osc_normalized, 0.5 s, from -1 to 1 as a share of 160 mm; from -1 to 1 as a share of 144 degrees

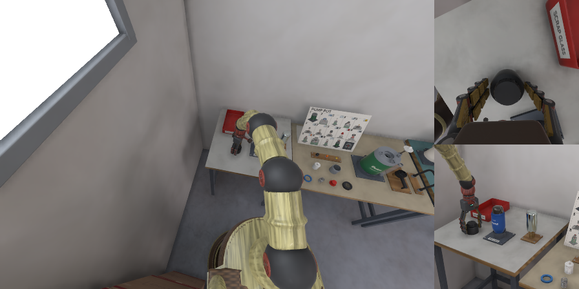R 739 39 810, 0 1 -100, 85 -52 0, 88. Camera 55 193 1903, 55 0 -84, 0 -100 0

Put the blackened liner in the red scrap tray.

[-0.037, -0.117, 0.635, 0.058, -0.062, -0.094, -0.33]
